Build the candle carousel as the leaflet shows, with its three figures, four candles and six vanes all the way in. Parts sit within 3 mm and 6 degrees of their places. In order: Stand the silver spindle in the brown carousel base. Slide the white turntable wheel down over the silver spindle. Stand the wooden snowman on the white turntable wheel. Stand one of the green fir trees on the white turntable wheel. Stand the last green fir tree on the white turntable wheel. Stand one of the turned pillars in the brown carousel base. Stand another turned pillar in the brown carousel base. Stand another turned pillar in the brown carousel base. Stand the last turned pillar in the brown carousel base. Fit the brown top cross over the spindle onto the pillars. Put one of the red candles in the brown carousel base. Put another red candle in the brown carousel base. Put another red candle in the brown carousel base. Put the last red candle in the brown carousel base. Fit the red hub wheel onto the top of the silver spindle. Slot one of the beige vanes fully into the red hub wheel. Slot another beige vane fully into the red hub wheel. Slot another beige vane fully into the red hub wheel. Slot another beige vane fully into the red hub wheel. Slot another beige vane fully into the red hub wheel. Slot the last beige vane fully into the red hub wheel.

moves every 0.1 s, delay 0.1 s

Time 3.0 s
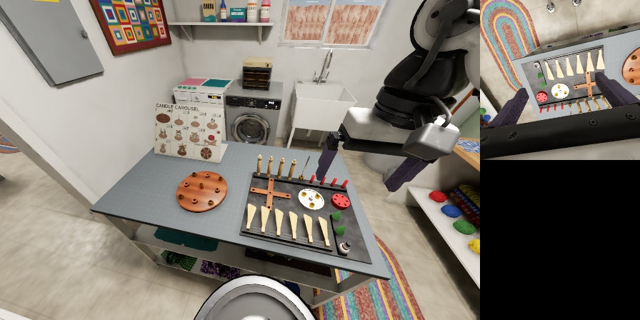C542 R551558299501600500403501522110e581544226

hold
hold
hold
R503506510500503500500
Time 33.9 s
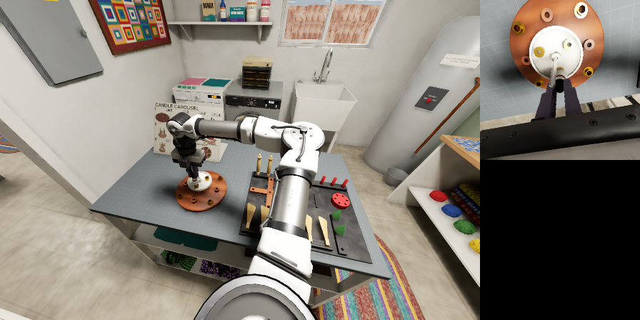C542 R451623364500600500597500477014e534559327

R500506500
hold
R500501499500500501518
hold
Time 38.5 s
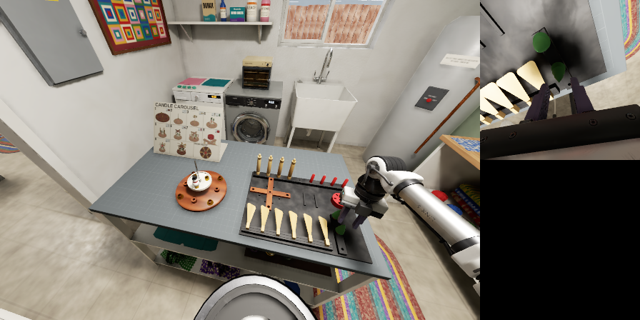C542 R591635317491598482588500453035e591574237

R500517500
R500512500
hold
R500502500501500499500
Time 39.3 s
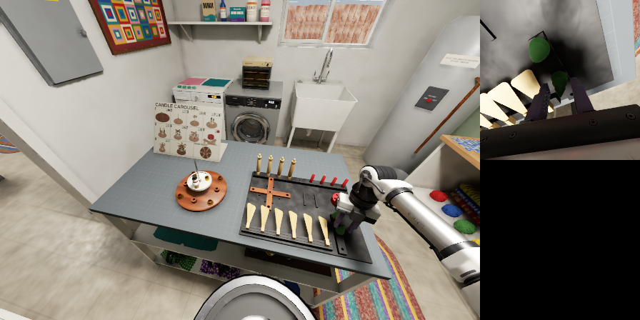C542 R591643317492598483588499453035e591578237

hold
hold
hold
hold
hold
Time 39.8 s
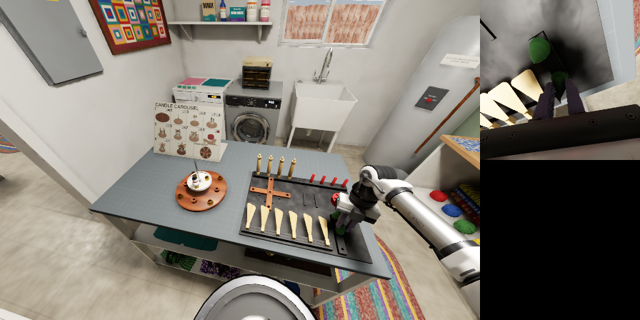C542 R591643317491598482588499453019e591578237

R500492500
R500483500
R498476501
R493475502
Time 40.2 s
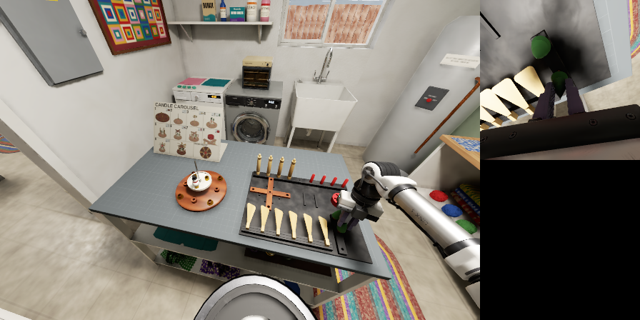C542 R591638317491598483588499453019e591576237

R481475508
R468478514
R456483520
R448488523
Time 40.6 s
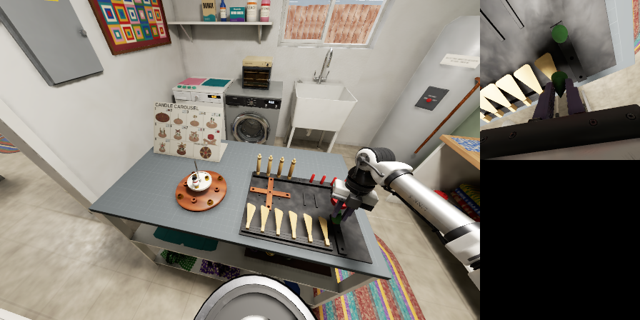C542 R581629321492598483588499453019e591570240

R444491524
R443493524e498498536
R442495525
R442496525500500501500
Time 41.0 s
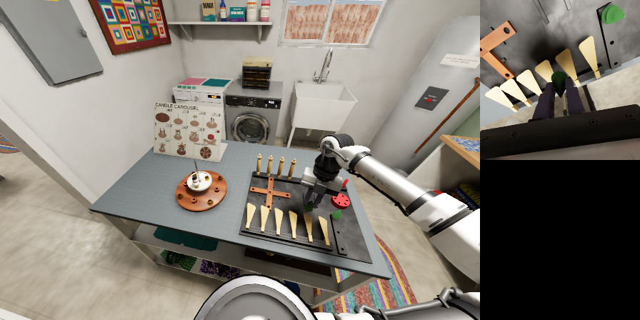C542 R558625331492598482589499453019e590568253

R443496525
R443496525
R443496525
R443496525
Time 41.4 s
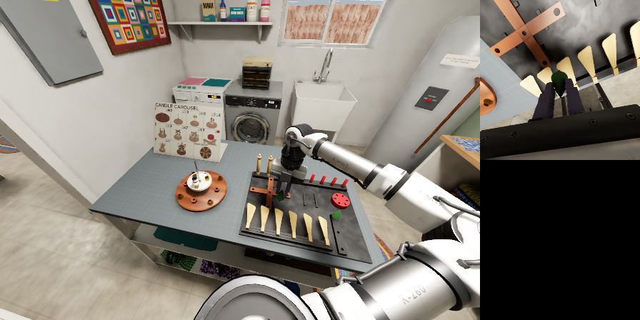C542 R534624342492598482589499454019e586566272

R443496525
R443496525
R443496525e470501547
R443496525
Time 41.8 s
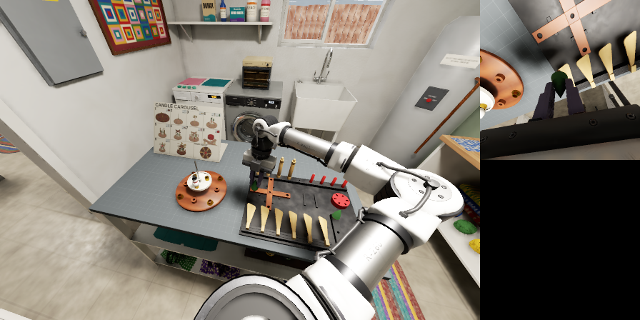C542 R511622353492598482589499454019e577564293

R443497525
R444497525
R444497526
R444498525
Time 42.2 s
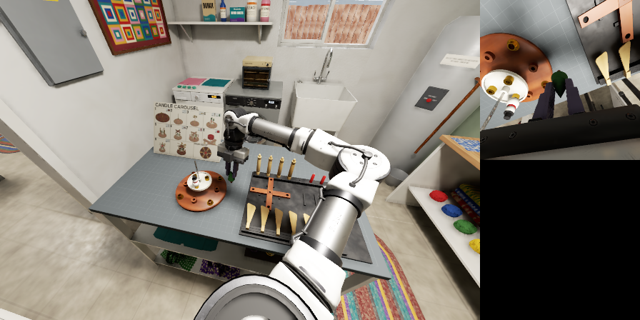C542 R487620364491598482589499454019e561564311

R446500523500500501500
R452502520
R464504514
R477504509
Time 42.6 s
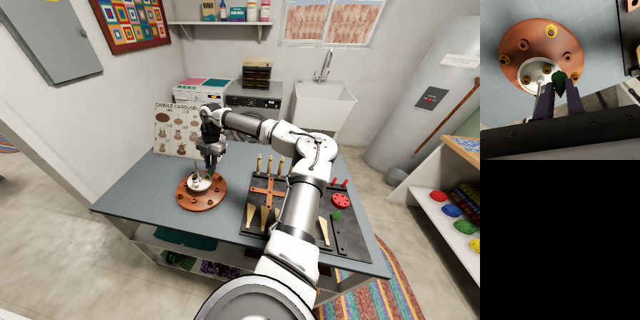C542 R466621373491598482589500454019e543564325

R489502504
hold
hold
hold
hold
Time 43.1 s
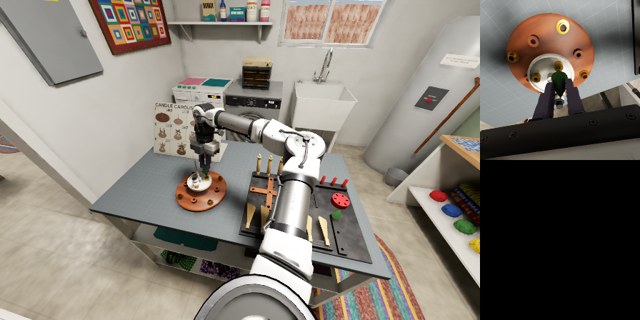C542 R461621374490598482589500453019e537565328

R500501500
R500503500
R500504500501499499500
R500505500501498499500
R500505500
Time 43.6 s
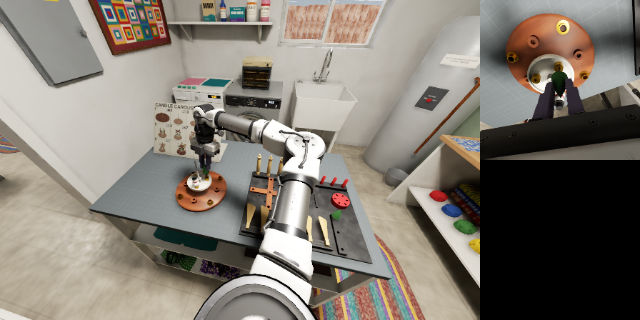C542 R461622374491598483589500454019e537565328

R500506500500498500500
R500506500
R500506499
R500505500
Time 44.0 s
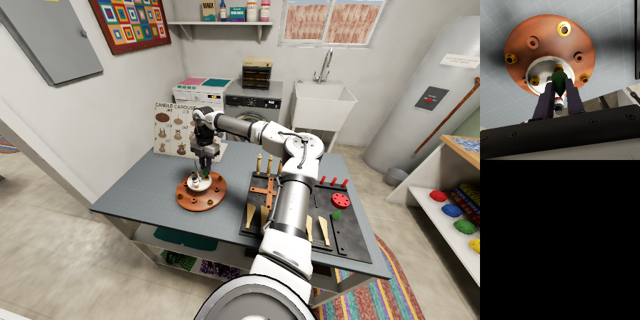C542 R461625374492598483590500456019e537566328

R500505500
R500505500
R500505500
R500505500
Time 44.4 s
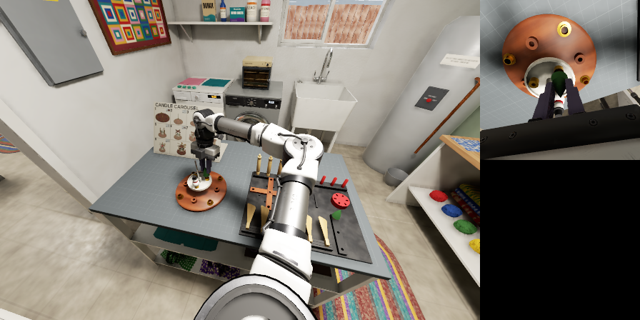C542 R461627374492598483590500456019e537567328

hold
R500502500500500500515
hold
hold
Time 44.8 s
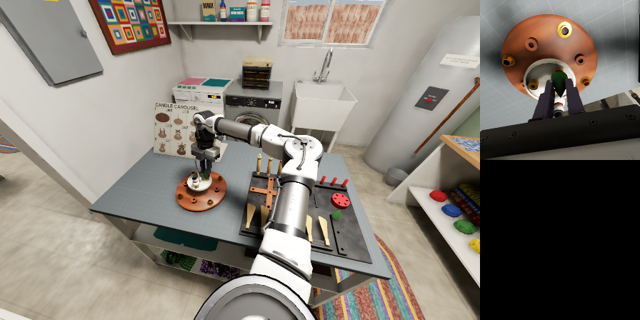C542 R461628374492598483590500456019e537568328

hold
hold
hold
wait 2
R501488502
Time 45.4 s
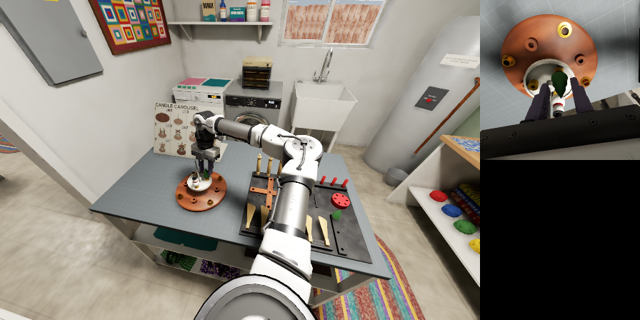C542 R461628374492598483590500456034e537568328

R502477504
R505472506500499500500
R510475506500498500500
R522482504500497500500
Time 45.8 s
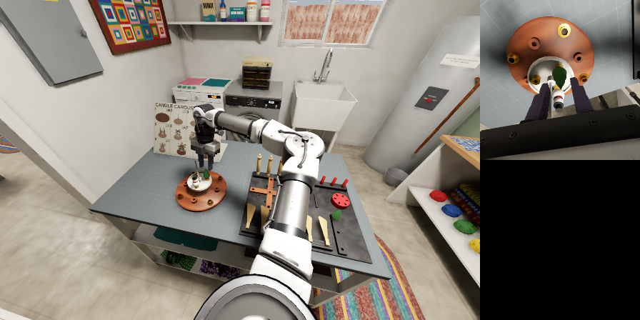C542 R462621376492598483590500457034e536565328

R534488498500496500500
R547494491500495500500
R555499485500495500500e542502476
R559503482500494500500
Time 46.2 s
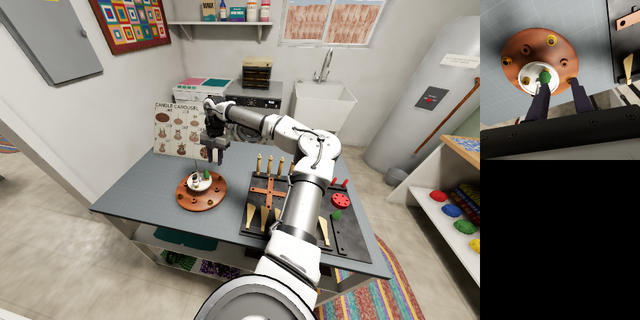C542 R475615375493598483592500462034e545562323

R559505481500494500500
R559505481499493500500
R559505480499493500500
R559506480499493500500
